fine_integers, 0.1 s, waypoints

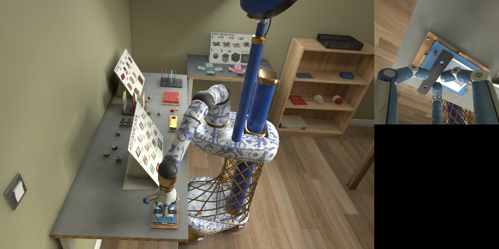R 222 580 60, 2 1 -100, 19 -98 -1, 20, tips 0 -22 133, 13 9 132, -14 9 132. Base. Camera 67 1292 1060, 10 -80 -59, -98 -17 7
22150,58047,5989,-31168,-2946,-326,2016,0,-2235,13272,1257,907,13210,-1365,908,13204,0,0,0

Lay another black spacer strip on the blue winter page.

21979,59032,5189,-31124,-3034,-417,644,0,-1930,13139,1168,618,13105,-1270,626,13101,8,-10,0
